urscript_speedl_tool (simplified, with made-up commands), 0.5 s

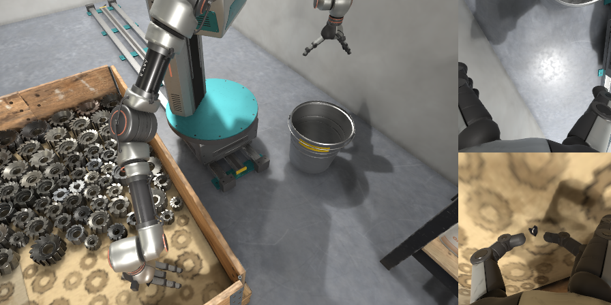R -266 940 251, 0 100 0, 100 0 1, 27, tips 0 -23 129, 23 102 129, 0 22 131, -23 102 130. L 445 699 1172, 0 100 0, -99 0 -17, 126, tips 0 102 125, 23 -102 129, 0 -102 129, -23 -100 130. Base. Camera 960, 0 77 64, 100 1 0

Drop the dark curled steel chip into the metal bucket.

right: speedl(in_tool([0.000, -0.002, 0.009, 0.00, 0.00, 0.00]), a=5)
right: rq_move(201)
right: set_thumb([0.000, 0.000, 0.000])
right: set_index([0.000, 0.000, 0.000])
right: set_middle([0.000, 0.000, 0.000])
right: set_ring([0.000, 0.000, 0.000])
left: speedl(in_tool([0.000, 0.000, 0.000, 0.00, 0.00, 0.00]), a=5)
left: rq_move(0)
left: set_thumb([0.000, 0.000, 0.000])
left: set_index([0.000, 0.000, 0.000])
left: set_middle([0.000, 0.000, 0.000])
left: set_ring([0.000, 0.000, 0.000])
set_base([0.000, 0.000, 0.000])
